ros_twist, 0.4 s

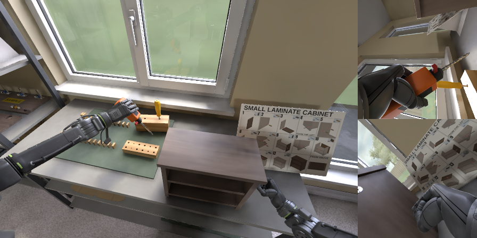R 456 -195 847, 17 99 0, 99 -17 0, 0, tips 18 37 68, 14 40 105, 5 36 63, -8 33 56, -19 32 50. L 612 332 979, 90 -2 -43, -23 81 -53, 25, tips 12 -16 106, 18 -61 108, 4 -46 101, -13 -45 98, -26 -64 93. Base. Head 12 42. Camera 135 18 1406, 73 15 -67, 21 -98 0

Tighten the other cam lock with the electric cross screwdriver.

right_twist: {linear: {x: 0.000, y: 0.000, z: 0.000}, angular: {x: 0.00, y: 0.00, z: 0.00}}
right_gripper: {position: 0.000}
right_thumb: {thumb_x: 0.000, thumb_y: 0.000, thumb_z: 0.000}
right_index: {index_x: 0.000, index_y: 0.000, index_z: 0.000}
right_middle: {middle_x: 0.000, middle_y: 0.000, middle_z: 0.000}
right_ring: {ring_x: 0.000, ring_y: 0.000, ring_z: 0.000}
right_little: {little_x: 0.000, little_y: 0.000, little_z: 0.000}
left_twist: {linear: {x: 0.129, y: 0.014, z: 0.018}, angular: {x: 0.65, y: -0.05, z: -0.06}}
left_gripper: {position: 0.010}
left_thumb: {thumb_x: 0.000, thumb_y: 0.000, thumb_z: 0.000}
left_index: {index_x: 0.000, index_y: 0.000, index_z: 0.000}
left_middle: {middle_x: 0.000, middle_y: 0.000, middle_z: 0.000}
left_ring: {ring_x: 0.000, ring_y: 0.000, ring_z: 0.000}
left_little: {little_x: 0.000, little_y: 0.000, little_z: 0.000}
cmd_vel: {linear: {x: 0.000, y: 0.000}, angular: {z: 0.000}}
head: {pan: 0.00, tilt: 0.00}
